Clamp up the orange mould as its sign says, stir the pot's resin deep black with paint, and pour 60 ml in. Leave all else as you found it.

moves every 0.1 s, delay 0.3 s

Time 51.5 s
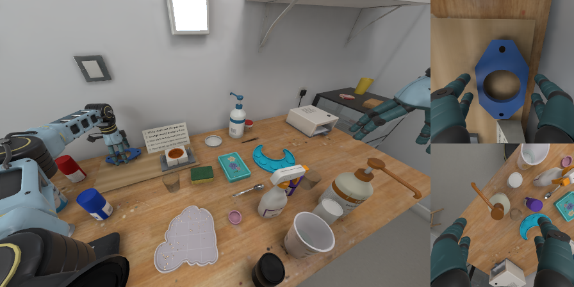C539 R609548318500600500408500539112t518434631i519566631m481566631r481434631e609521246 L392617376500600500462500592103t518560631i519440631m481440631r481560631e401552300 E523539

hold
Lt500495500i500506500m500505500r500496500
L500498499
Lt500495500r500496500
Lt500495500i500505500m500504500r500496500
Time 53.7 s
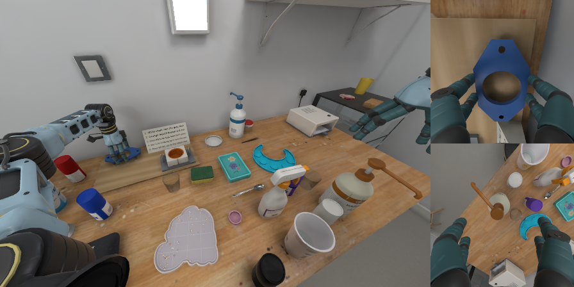C539 R609548318500600499408500539112t518434631i519566631m481566631r481434631e609521246 L393616375500600500462500592079t519547631i519451631m481451631r481547631e401552299 E523539

L539472461
L548477470
L555485486
L560491500
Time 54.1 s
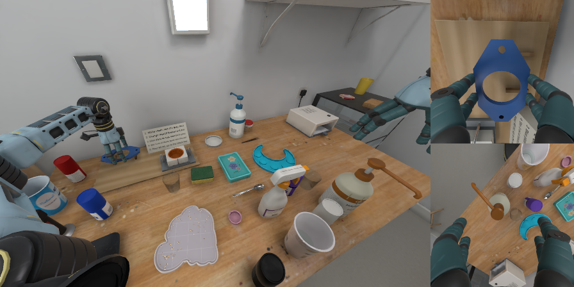C539 R609548318500600499408500539112t518434631i519566631m481566631r481434631e609521246 L400606364500600501462499592079t519547631i519451631m481451631r481547631e393552289 E523539

L562496510
L563498514
L563498515e526490534
L562498515e530488536
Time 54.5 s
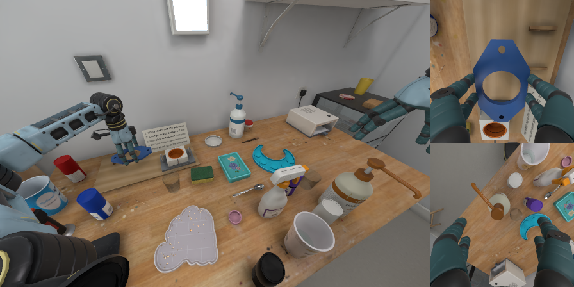C539 R609548318500600499408500539112t518434631i519566631m481566631r481434631e609521246 L418601360499600500461499592079t519547631i519451631m481451631r481547631e392552287 E523539

L561498516
L558499515
L549501513
L537504510
